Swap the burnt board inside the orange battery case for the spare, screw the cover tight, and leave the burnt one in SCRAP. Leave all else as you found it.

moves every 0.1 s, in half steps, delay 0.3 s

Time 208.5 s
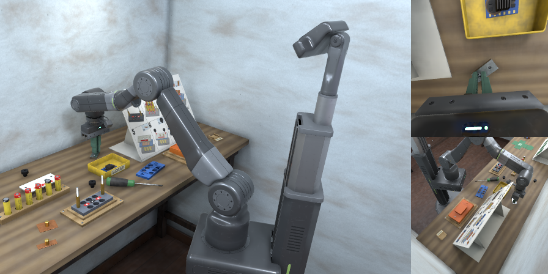C524 R403686609500600500444500417008e467591553

R507438494
R514436486
R533446466
R556466447
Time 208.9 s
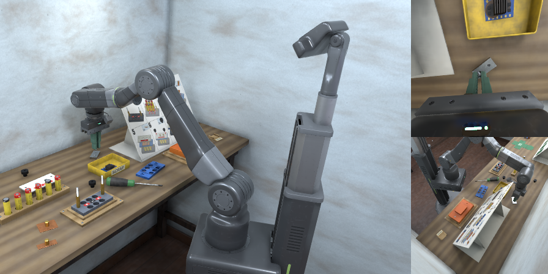C524 R403680609500600500444500417008e469588552

R574482431
R585494425
R593498432
R598498450
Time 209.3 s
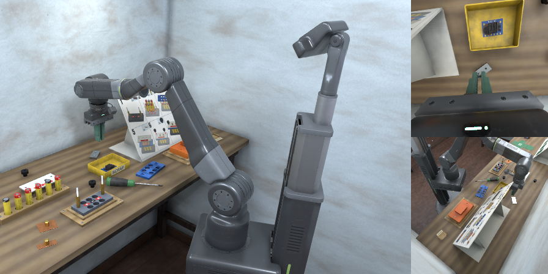C524 R410670602500600500444500417008e477579546

R605498476
R613500499
R614500517
R610498532
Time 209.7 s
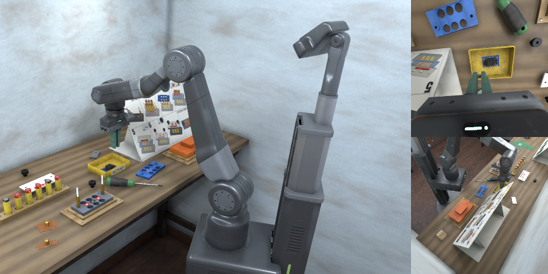C524 R427669589500600501444500417008e494567536

R603498549
R599498560
R597498568
R594498571
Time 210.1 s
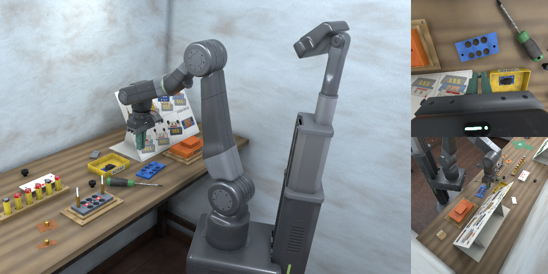C524 R455669591499600500444500417008e508561533

R590498569
R585498563
R563498547
R539500531
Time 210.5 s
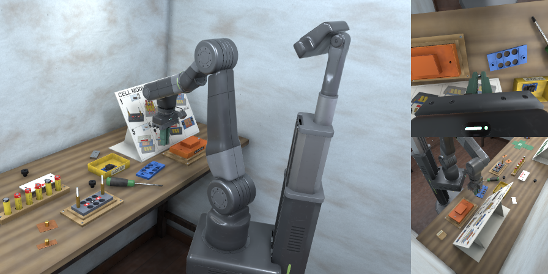C524 R476669605499600500444500417008e515560537

R518500514
hold
R500498500
hold
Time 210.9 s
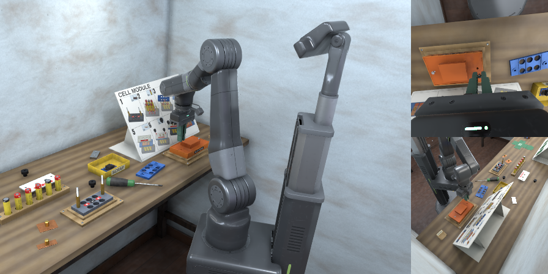C524 R491669616500600500444500417008e518561542

hold
hold
R499498497
hold
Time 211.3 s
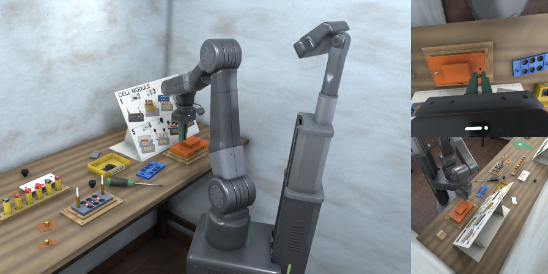C524 R491669616500600500444500417008e518561542

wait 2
R499508497
R499516497
R499526497
R499532497
R499530497
R499522497
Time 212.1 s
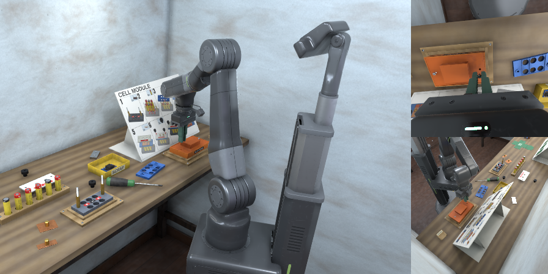C524 R491671616500600500444500417008e518561543

R501514498
R501510498
R501508498
hold
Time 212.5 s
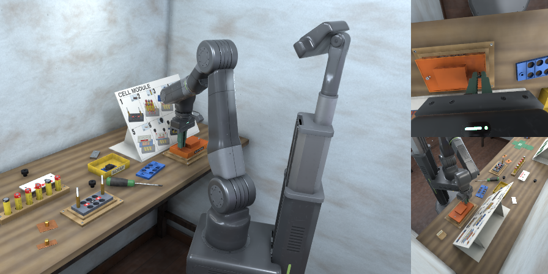C524 R491677616500600500444500417008e516563546

R501500498
hold
hold
R500500500500500500512
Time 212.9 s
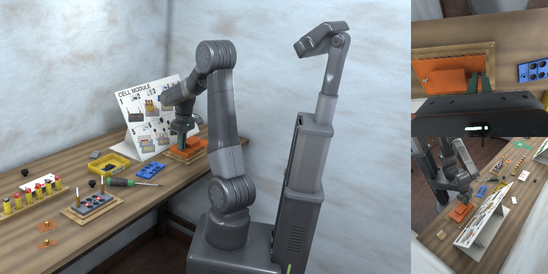C524 R491679616500600500444500417008e515563547

hold
hold
hold
hold
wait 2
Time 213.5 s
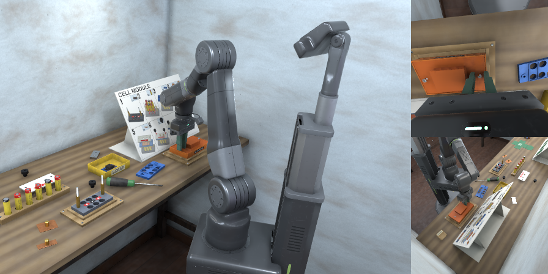C524 R491679616500600500444500417020e515563548

hold
R498488495
R495474491
R489460485501498498500
R480452475502494496536
R465454458501488492500
R453462442501484487500
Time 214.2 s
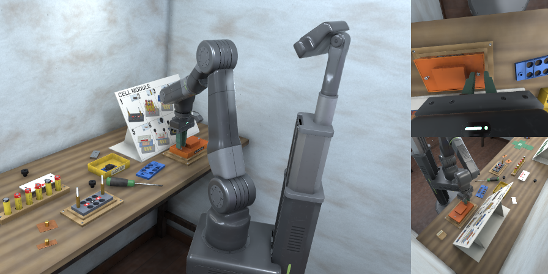C524 R490676615500600500444500417020e516563546

R439478423499478482500
R428490412498474480500
R423496408496472477500
R424496406496470477500
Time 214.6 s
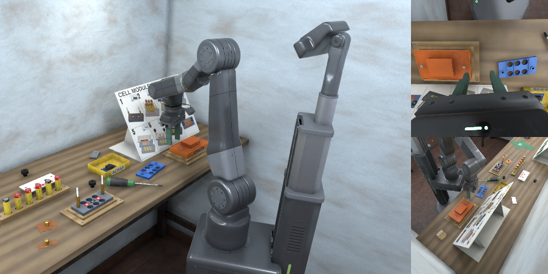C524 R481667605508600501453505412055e516560537

R424496406494470478500
R424496406492472477500
R423496408490472477500
R423498408490472477500
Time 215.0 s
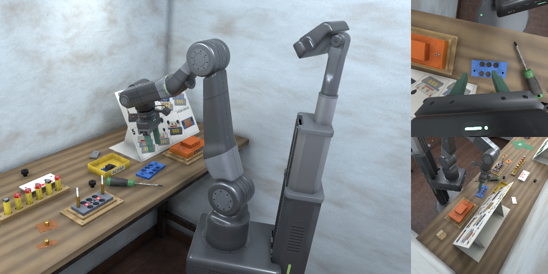C524 R464665585525597503475509404056e509561531

R428504412489476478500
R436510420491480481500
R448520438493486486500
R463526454495490491500
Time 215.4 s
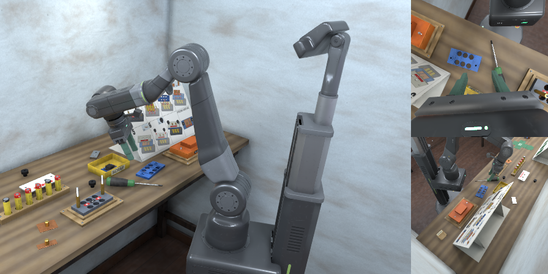C524 R447665564542591504498506400056e495565526

R478526474
R490520487
R498510495497500501500
hold
